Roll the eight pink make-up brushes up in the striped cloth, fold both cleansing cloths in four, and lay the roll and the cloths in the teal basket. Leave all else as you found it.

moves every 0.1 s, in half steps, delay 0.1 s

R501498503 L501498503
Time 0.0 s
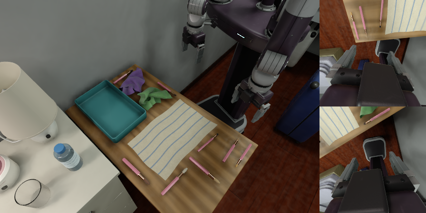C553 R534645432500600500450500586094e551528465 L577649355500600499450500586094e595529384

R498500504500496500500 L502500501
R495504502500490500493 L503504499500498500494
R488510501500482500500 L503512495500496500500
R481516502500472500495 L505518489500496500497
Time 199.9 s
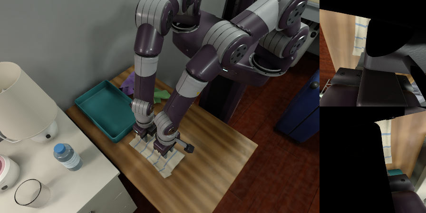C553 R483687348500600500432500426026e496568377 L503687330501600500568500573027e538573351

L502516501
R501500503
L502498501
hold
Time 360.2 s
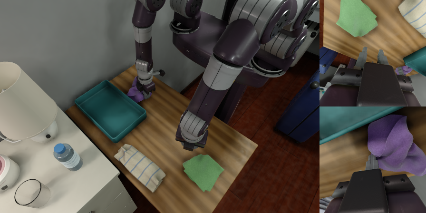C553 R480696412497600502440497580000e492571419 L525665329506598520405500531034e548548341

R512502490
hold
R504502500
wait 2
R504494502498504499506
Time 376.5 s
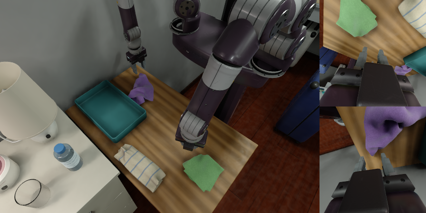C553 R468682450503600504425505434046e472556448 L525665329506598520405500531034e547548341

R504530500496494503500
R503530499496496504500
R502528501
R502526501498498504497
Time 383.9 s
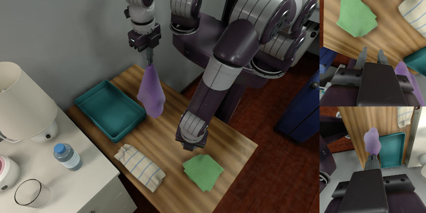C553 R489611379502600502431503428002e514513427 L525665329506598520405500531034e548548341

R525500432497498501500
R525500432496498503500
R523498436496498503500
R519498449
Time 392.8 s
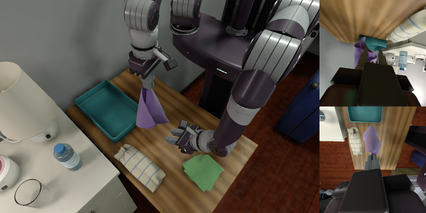C553 R489613355500600500557500582002e510520410 L507667339435563543445500417028e555563329

R497502501499536502500 L493498505505486507500
R499502502499534502500 L495498506504486506500
R500500500500526500500 L497500505502488505500
R499500502500518500500 L498500504502492505500
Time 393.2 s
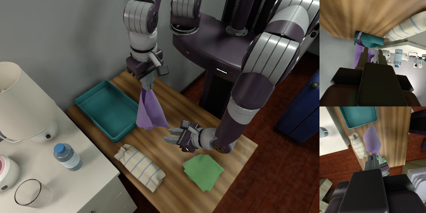C553 R488614355500600500577500564002e510521410 L505667340427558536455500411028e556565330

L499500502
L500498500500498500500
hold
hold
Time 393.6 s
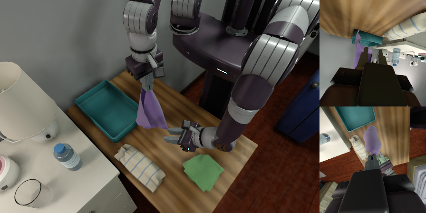C553 R488614355500600500579500561002e510521409 L505667340426557535457500410028e556566330

hold
hold
hold
hold
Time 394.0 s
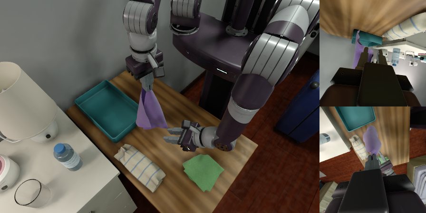C553 R488614355500600500579500561002e510521410 L505667340426557535457500410028e556566330

hold
hold
hold
hold
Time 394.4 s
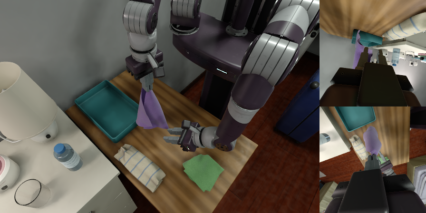C553 R488614355500600500579500561002e510521410 L505667340426557535457500410028e556566330

hold
L500498504
hold
hold
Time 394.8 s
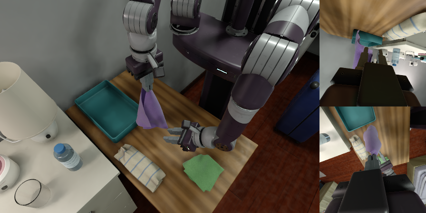C553 R488614355500600500579500561002e510521410 L505667340426557535457500410028e556565330

hold
hold
hold
hold
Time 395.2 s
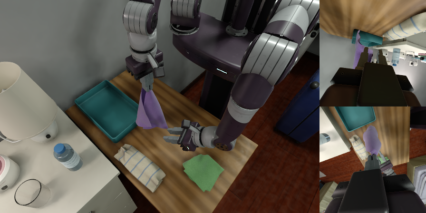C553 R488614355500600500579500561002e510521410 L505667340426557535457500410028e556565330

hold
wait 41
Re496490491 L496496504500498500500
L488492505500496500497
L480486508500492500500
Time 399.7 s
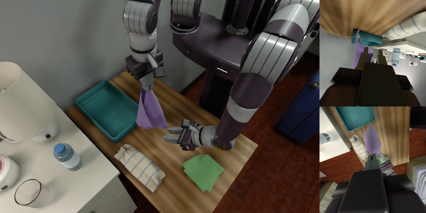C553 R488614355500600501579500561002e510519409 L504666340426557534458500409025e555565330

R501500503 L476482512500488500500
L473478513500488500500
L470478514499488502500
L470482514499488502500
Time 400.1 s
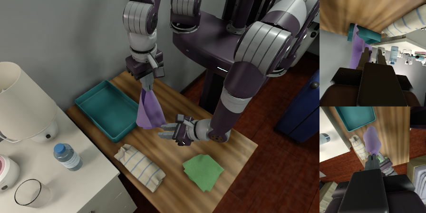C553 R488614355500600500579500561002e510519409 L498662343423557528466500406025e551561336

L471484512500490500497
L470488512500494500500
L467492512
L467496512
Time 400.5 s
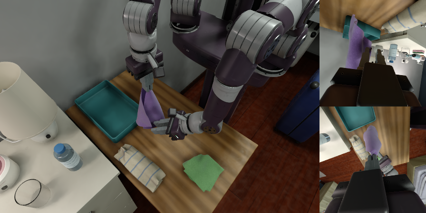C553 R488614355500600500579500561002e510519409 L491660345422557524471500404022e547559341

L470498512
L476498508
L483498507
L493498505
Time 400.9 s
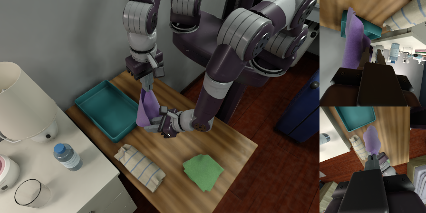C553 R488614355500600500579500561002e510519409 L485660346422557524471500404022e544560343

hold
hold
hold
hold
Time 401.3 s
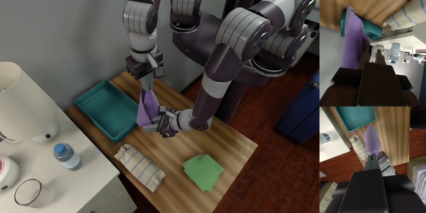C553 R488614355500600500579500561002e510519409 L485660347422557524471500404022e544560344

hold
hold
hold
hold
L502498501500500500492
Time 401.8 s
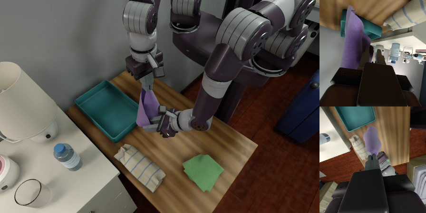C553 R488614355500600500579500561002e510519409 L485660347422557524471500404022e544560344

hold
L501498503500500500493
hold
L501498503500500500497
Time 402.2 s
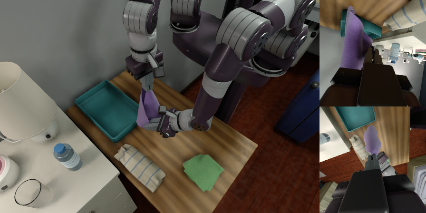C553 R488614355500600500579500561002e510519409 L485660347422557524471500404008e544560344

hold
hold
hold
L502498501500500500497
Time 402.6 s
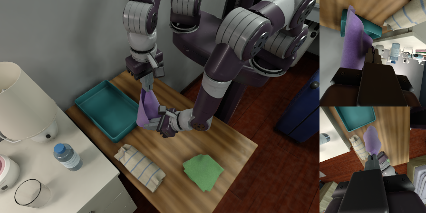C553 R488614355500600500579500561002e510519409 L485660347422557524471500404006e544560344

hold
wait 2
R499500502498496499500 L504496497498500499500
R499502502498488499500 L507492495497502496500
R497504501498476499500 L513488491497506492500
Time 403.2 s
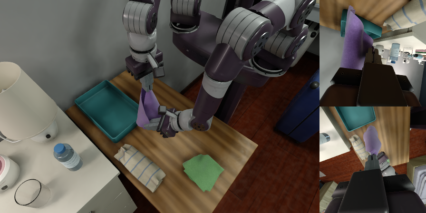C553 R488614355500600500578500563002e509519409 L485660346422558524471500404006e545559343

R496506500496468498500 L518484487496508489500
R496506500496466498500 L520482483495508488500
R495506502496466498500 L520482483495508488500
R493506501496464498500 L518480482495508488500
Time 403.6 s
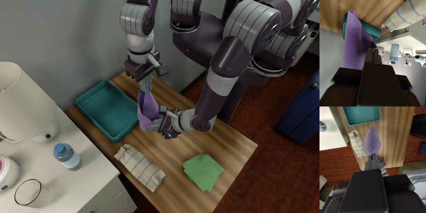C553 R487616354502600498561501579002e508520408 L489656343428564526466499406006e548553342

R494506499496464498500 L520482483496508489500
R496506500496464498500 L519482485496506489500
R495506502496464498500 L519482485495506488500
R495508502496464498500 L516482486496508487500
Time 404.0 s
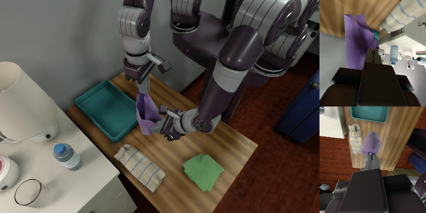C553 R485618354504600496538502593002e507521408 L493653339435571527461499408006e551547342

R494508499496464498500 L515484488496508487500
R494508499496464500500 L514484489495508488500
R493510501496466500500 L513484488494508490500
R493510501496466500500 L512484490495508488500
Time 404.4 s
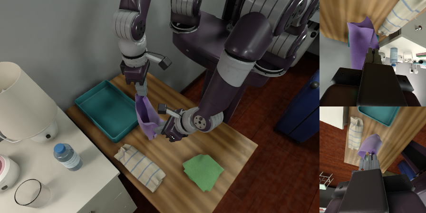C553 R484620354506600495511505599002e505522407 L496649335443577528456499410006e552542342

R494510499494464499500 L512484490495508488500
R494512499494464499500 L512484490495508488500
R494512499494466499500 L512484490492506489500
R493512501494466499500 L512484490492506489500
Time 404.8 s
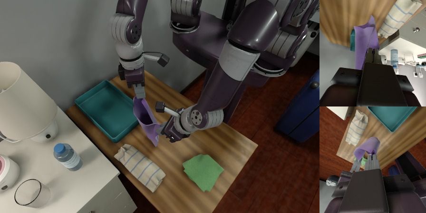C553 R482623353508599492485509598002e503523406 L499646332451583527451499413006e553538343

R493512501493464501500 L512484490495508488500
R494512499495464502500 L512484490495508488500
R494510499496464500500 L512486490493508487500
R494510499494464499500 L512486490492506489500
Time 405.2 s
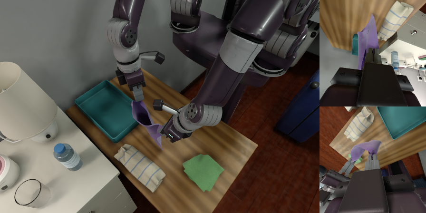C553 R480626353510599491460513591002e500525404 L501643330459588525446499416006e553535344

R496510500493466501500 L512484490494506490500
R496510500493466501500 L513484493494508490500
R498508499492464503500 L511486492492508489500
R498508499492464503500 L510488494492508489500
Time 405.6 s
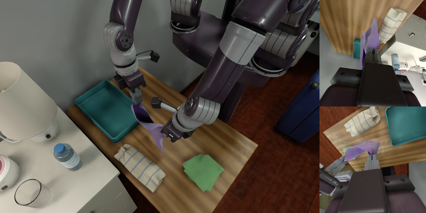C553 R479628352512599489437517576002e499526404 L503640327467592522442499419006e554533345

R498508499492466503500 L510488494492506489500
R496508498493466501500 L510488494492506489500
R496508498491466500500 L508488493492508489500
R496508498490466502500 L508488493492508489500
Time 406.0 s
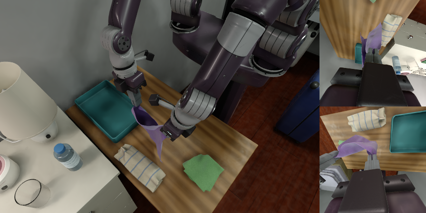C553 R478630351514598486420520556002e497528403 L505638325476595518438499422005e554531347

R497508501492464503500 L510488494492508489500
R497508501492464503500 L510488494493506492500
R498506499492466503500 L510488494493506492500
R500504500495474502500 L507490495493506492500
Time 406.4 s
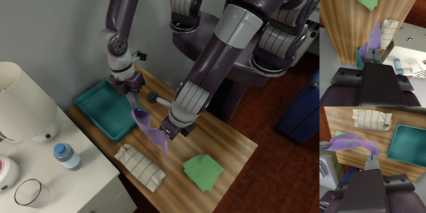C553 R477632351517597484407521532002e495529402 L507635324483598514434499425005e554530349

R500502500496484500500 L504494496496504494500
R500502500497492501500 L503496499
L502498501498500499500
R503498504500498500500
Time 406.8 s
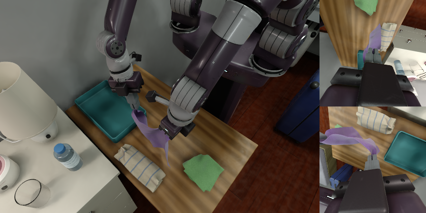C553 R477633350517597484404521521002e495530402 L507634323487598512432500427005e553530349

hold
hold
hold
hold
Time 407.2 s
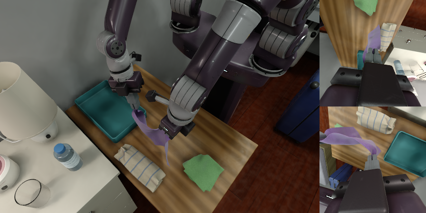C553 R477633351518597484404521520002e494530402 L507634323487599511432500427005e553530349

hold
R502498501
hold
hold
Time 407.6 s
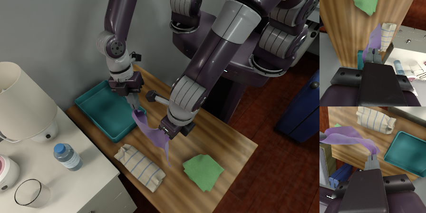C553 R477633351518597484404521521002e495530402 L507634323487599511432500427005e553530349

hold
hold
hold
hold
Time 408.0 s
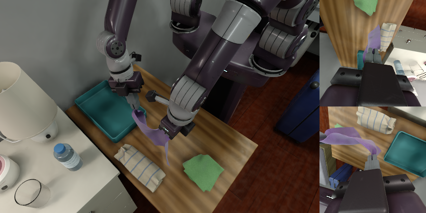C553 R477633350518597484404521521002e495530402 L507634323487599512432500427005e553530349

hold
hold
hold
hold
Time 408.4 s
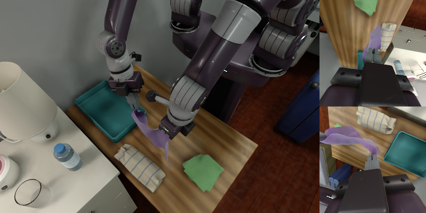C553 R477633350518597484404521521002e495530402 L507634323487599511432500427005e553530349

hold
hold
hold
hold
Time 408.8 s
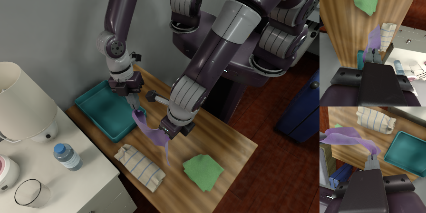C553 R477633350518597484404521521002e495530402 L507634323487599512432500427005e553530349

R502498501497494501500 L502498501498500499500
R499498502497488501500 L504498502497502496500
R499498502495480502500 L504500502493502492500
R499498502494472504500 L503502499491500491500
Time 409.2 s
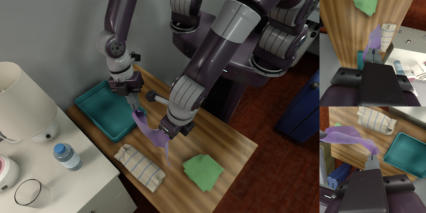C553 R477633350518597484403521514002e494530402 L507634323489599510432500427005e553530350

R499498502491468504500 L503502499490500488500
R499498502491468504500 L505502498490502488500
R499498502491470504500 L505502498489502490500
R501496503491470504500 L504500500489502490500
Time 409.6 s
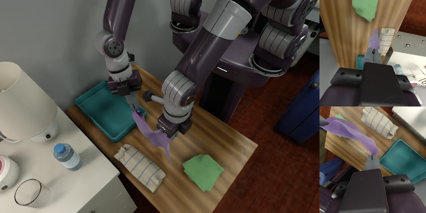C553 R476633350519596482402518490002e494530402 L508635322497600503431500428005e550531352

R501496503491468504500 L504500500488502487500
R499498502493468505500 L505502498488502487500
R499498502493470505500 L504502497490500488500
R499498502491470504500 L504500497489500490500
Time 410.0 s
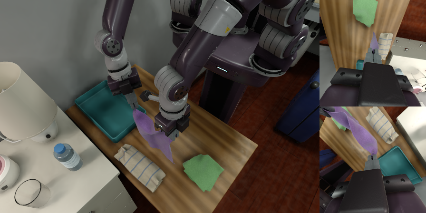C553 R476633351520596481407513467002e493530403 L509636321506600495430501428005e548532353

R499498502491468504500 L504500500489502490500
R501498503491468504500 L504500500490502488500
R501498503491470504500 L503500499490502488500
R499498502494470504500 L504500497489502490500
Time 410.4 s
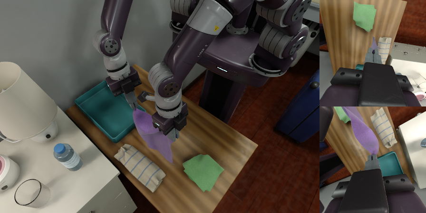C553 R475633351522595479418506443002e492530403 L509636321515598487430501429005e545533355

R500498500494476504500 L503500499492500494500
R502498501495484502500 L504500500494500495500
hold
R503498504500498500500
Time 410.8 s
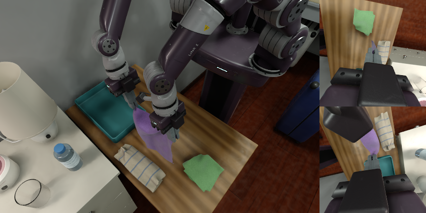C553 R475633351523595479426503433002e492530403 L509637320519597482430501429005e544534356

hold
R502498501
hold
hold
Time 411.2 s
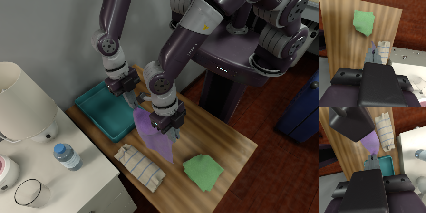C553 R475633351523595479426503433002e492530403 L509637320519597482430501429005e543534356

hold
hold
hold
hold
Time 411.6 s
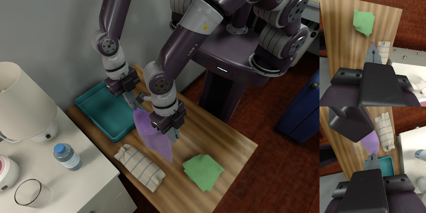C553 R475633351523595479426503433002e492530403 L509637320519597482430501429005e544534356

hold
hold
R504498502
hold
hold
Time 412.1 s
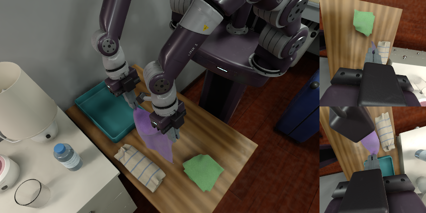C553 R475632351523595479426503433002e492530403 L509637320519597482430501429005e544534356

R501498503 L504498500
R497498505 L505500498
R496498507 L504500497
R496498507 L504500497
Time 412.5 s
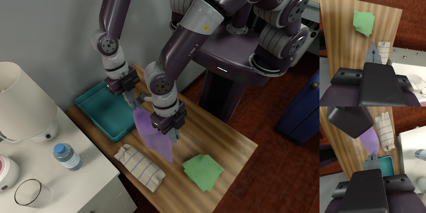C553 R475632351523595479426503433002e492530404 L510637320519597482430501429005e544534356

R497498505 L505500498
R497498505 L505500498
R499498506 L505500498
R499498506
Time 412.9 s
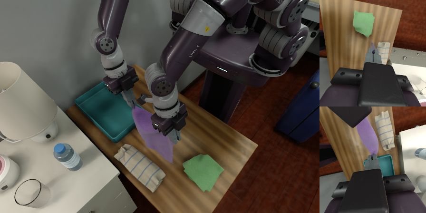C553 R474632352523595479426503433002e491530404 L510637319519597482430501429005e544534355

L503498499
R500498504 L503498499
R501500503
hold
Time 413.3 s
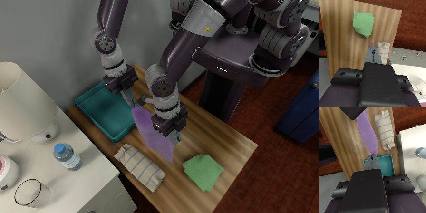C553 R473633353523595479426503433002e491530404 L511637319519597482430501429005e544534355

R502498501
hold
hold
hold
R504504506498498504500 L504504506
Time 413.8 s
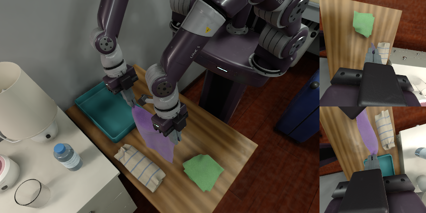C553 R473632353523595479426503433002e491530404 L511637319519597482430501429005e544534355

R504514513499498506500 L507512513497502501500
R507524521497496510500 L512522521494504504500
R511530528495496511500 L513530527491504504500
R517532533496498509500 L518532531491504504500
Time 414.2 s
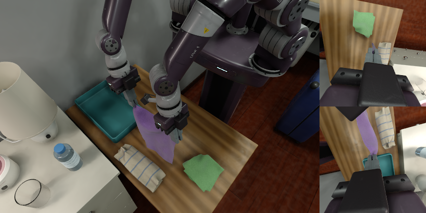C553 R474638357518596477428497431002e492529405 L512642323517596478428497430005e543534357

R521530533496500509500 L524530532493504505500
R527528531495500506500 L527526531496502504500
R529528530496498504500 L529526530496500504500
R529526530496498504500e500502496 L529526530496500504500
